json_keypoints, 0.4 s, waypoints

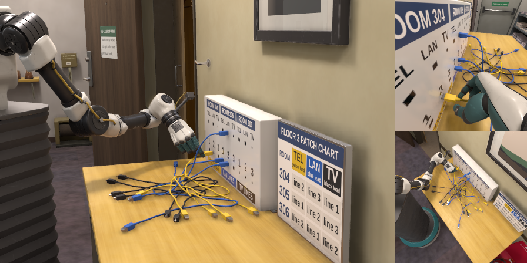R 481 -473 67, 35 -42 -84, -77 -64 0, 6, tips 15 33 123, 15 62 125, 7 45 63, -10 42 56, -22 42 51. Base. Camera -1084 -1392 496, 84 50 -19, 51 -86 -2
{"arm": {"points": [438.9, -422.6, 167.1, 490.9, -464.8, 66.7, 471.1, -481.3, 66.7], "thumb": [14.9, 33.0, 123.4], "index": [15.3, 62.4, 124.7], "middle": [6.6, 45.2, 62.9], "ring": [-10.2, 42.4, 56.1], "little": [-21.9, 42.0, 51.3]}, "base": [0.0, 0.0, 0.000]}

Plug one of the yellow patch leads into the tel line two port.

{"arm": {"points": [439.2, -423.1, 166.6, 492.3, -464.4, 66.2, 470.0, -482.9, 66.2], "thumb": [14.8, 30.2, 124.4], "index": [15.3, 63.4, 125.8], "middle": [6.7, 44.1, 70.2], "ring": [-10.1, 40.4, 64.0], "little": [-21.6, 39.9, 56.7]}, "base": [-0.1, 0.1, 0.000]}
